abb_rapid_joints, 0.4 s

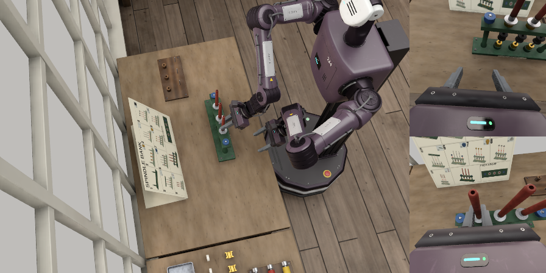R joints 110 -9 -124 94 -62 -28 14, 549 62 183, 72 0 -69, 0 -100 0, 14. L joints 94 28 -135 131 -60 -69 9, 400 140 95, 71 -1 -70, 0 -100 0, 69. Torso joints 770. Base. Camera 744 768 1744, -6 -39 -92, -98 21 -2
T_ROB_R: MoveAbsJ [110.1,-8.5,-123.9,94.5,-62.5,-28.3,14.1], vmax, fine, tool0;
T_ROB_R: g_MoveTo 14.0;
T_ROB_L: MoveAbsJ [94.1,28.1,-134.5,131.3,-60.0,-68.9,8.9], vmax, fine, tool0;
T_ROB_L: g_MoveTo 69.5;
Set_torso [770.1];
Set_base [0.0,0.0,0.0];

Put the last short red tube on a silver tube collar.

T_ROB_R: MoveAbsJ [110.0,-8.3,-123.9,94.6,-62.1,-28.3,14.0], vmax, fine, tool0;
T_ROB_R: g_MoveTo 33.0;
T_ROB_L: MoveAbsJ [94.2,28.1,-134.5,131.4,-59.9,-68.8,8.9], vmax, fine, tool0;
Set_base [0.2,0.0,0.0];
